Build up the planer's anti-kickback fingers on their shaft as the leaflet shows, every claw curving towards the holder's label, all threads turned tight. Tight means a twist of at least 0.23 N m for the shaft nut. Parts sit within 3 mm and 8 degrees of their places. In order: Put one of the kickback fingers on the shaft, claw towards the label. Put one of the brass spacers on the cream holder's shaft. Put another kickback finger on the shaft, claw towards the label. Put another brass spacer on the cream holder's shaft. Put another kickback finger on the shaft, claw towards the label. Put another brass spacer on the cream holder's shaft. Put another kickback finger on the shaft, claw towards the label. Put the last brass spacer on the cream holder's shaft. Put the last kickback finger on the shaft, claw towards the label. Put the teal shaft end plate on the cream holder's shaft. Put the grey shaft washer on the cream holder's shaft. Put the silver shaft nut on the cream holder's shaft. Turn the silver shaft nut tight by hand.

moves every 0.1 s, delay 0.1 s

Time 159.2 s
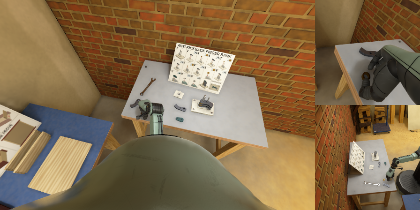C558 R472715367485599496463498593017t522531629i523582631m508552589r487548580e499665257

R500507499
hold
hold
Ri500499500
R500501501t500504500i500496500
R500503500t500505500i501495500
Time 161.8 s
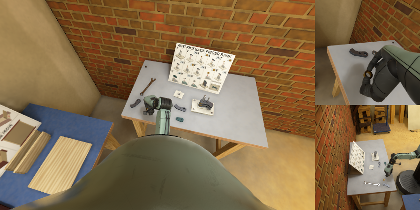C558 R488701368485599496461498592009t523536628i524574631m508553577r487551568e502664262

R548475507499498500500t500505498i501492497m500500499
R548476506t500506497i501492496
R548477507
R548477507500499499500r500500499
R548477507500498499500
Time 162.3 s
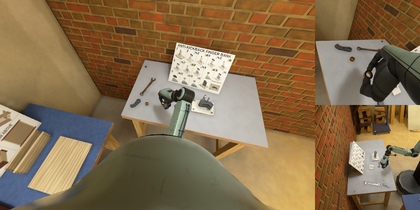C558 R511689372484599496459498591009t522536628i524574631m508554576r487552568e509661272

R548478507499498500500
R548479507
R549480507500499499500
R549482507500498499500
R550485507
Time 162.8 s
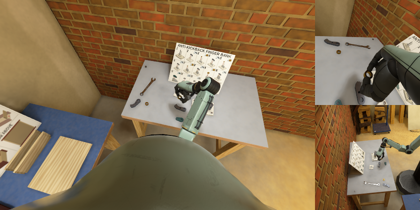C558 R537678375485599495457498590009t522536628i524574631m508554576r487552567e523654284

R551489507
R551493507500499500500
R551497507500498499500
R546503506
R539508505
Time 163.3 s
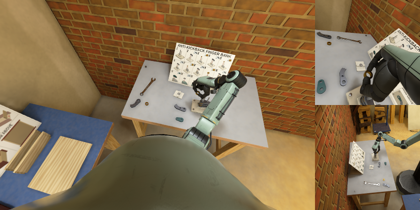C558 R566673379485599494454498589009t522536628i524574631m508554576r487552567e540642294

R525511504500500499500
R512512502
R504508500501500499500
Rt500505498i501493497
R499500500t500504498i501494497
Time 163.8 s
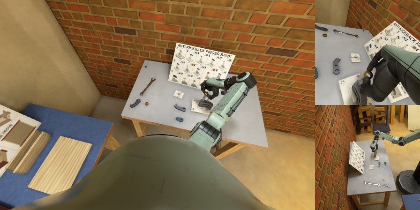C558 R578678380485599494453498588009t522536628i524574631m508554576r487552567e548636296

Rt500502499i500496499
Rm500500501r500500501
R500505501
R500510501i501496498r500499502
R500512501
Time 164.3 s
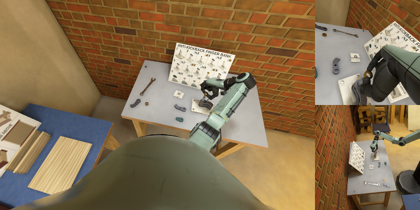C558 R578679380485599494453498588009t522536628i524575631m508554576r487552568e547637297

R500512500
R500513500
R500514500
R500515500499500501500
R500516500499500502500
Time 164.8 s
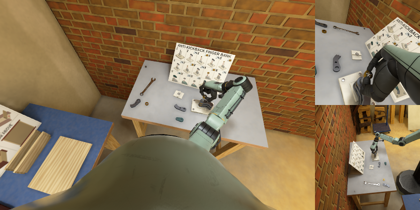C558 R578686381485599494453498588009t522536628i524575631m508554577r487551569e547637296

R500518500498500503500
R500519501498500504500
R500516501499500503500m500500501
R500511500t501503498i501495497r500501499
R500505500500500500500t500502499i500496498m500500499
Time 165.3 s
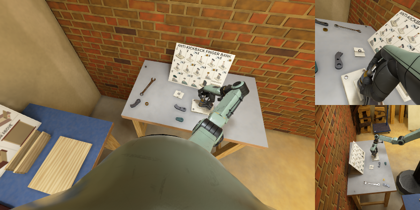C558 R578696381479597491453498588009t522536629i524574631m508554577r487551569e550633299

Rm500500499
Rm500500501
Rm500500501r500499501
Rt500501499i500497499
Ri500499500m500500499r499500500
